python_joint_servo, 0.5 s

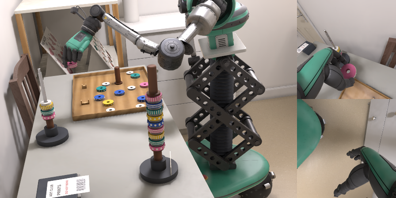R joints 37 68 -121 99 -158 35 -73, 7 -357 518, -69 16 -70, 60 -42 -69, 96, tips 15 -12 123, 21 106 124, 4 106 125, -13 107 122, -28 104 102. L joints 54 45 -29 98 24 -95 86, 618 347 995, 32 -17 -93, -49 -87 -1, 26, tips 15 -18 124, 15 -73 125, 6 -45 64, -10 -41 58, -21 -41 52. Torso joints 240. Base. Camera 242 1763 1460, 5 -91 -41, -100 -2 -7
right.servo_j([0.640, 1.185, -2.115, 1.722, -2.756, 0.607, -1.269])
right.gripper.move(0.096)
right.move_thumb(0.015, -0.012, 0.123)
right.move_index(0.021, 0.106, 0.124)
right.move_middle(0.004, 0.106, 0.125)
right.move_ring(-0.013, 0.107, 0.122)
right.move_little(-0.028, 0.104, 0.102)
left.servo_j([0.944, 0.789, -0.498, 1.714, 0.415, -1.667, 1.502])
left.gripper.move(0.026)
left.move_thumb(0.015, -0.018, 0.124)
left.move_index(0.015, -0.073, 0.125)
left.move_middle(0.006, -0.045, 0.064)
left.move_ring(-0.010, -0.041, 0.058)
left.move_little(-0.021, -0.041, 0.052)
torso.move(0.240)
base.move(0.000, 0.000, 0.000)

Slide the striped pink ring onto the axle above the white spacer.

right.servo_j([0.639, 1.183, -2.116, 1.719, -2.756, 0.606, -1.269])
left.servo_j([1.036, 0.931, -0.397, 1.552, 0.515, -1.647, 1.364])
left.gripper.move(0.010)
left.move_thumb(0.016, -0.026, 0.123)
left.move_index(0.015, -0.066, 0.124)
left.move_ring(-0.010, -0.042, 0.058)
